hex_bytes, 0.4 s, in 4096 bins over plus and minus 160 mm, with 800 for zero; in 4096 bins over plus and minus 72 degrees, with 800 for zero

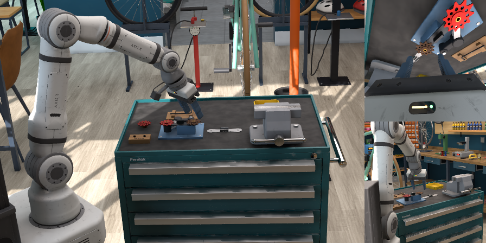R -12 770 1859, 34 91 25, -62 2 79, 57. Base. Camera 856, -2 40 92, 100 6 0

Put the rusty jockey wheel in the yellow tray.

81F80D81E8017F78237AE800800800
